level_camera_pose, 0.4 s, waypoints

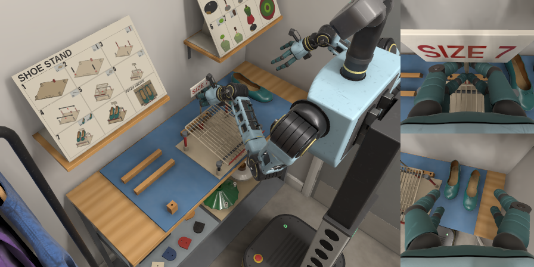R 326 972 1278, -62 71 33, 47 0 88, 93, tips 19 -55 131, 19 54 131, -19 54 131, -19 -54 131. L -22 1037 1111, -60 59 53, 67 2 74, 0, tips 19 2 130, 19 -5 130, -19 -6 131, -19 6 131. Base. Camera 1253, -2 75 66, 100 2 0
R582743570438571533547500588093t500500500i500500500m500500500r500500500 L494759528440559553567502574000t500500500i500500500m500500500r500500500 B500500500

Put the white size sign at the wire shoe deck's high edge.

L495761528t500497499i500505498m500507497r500493497
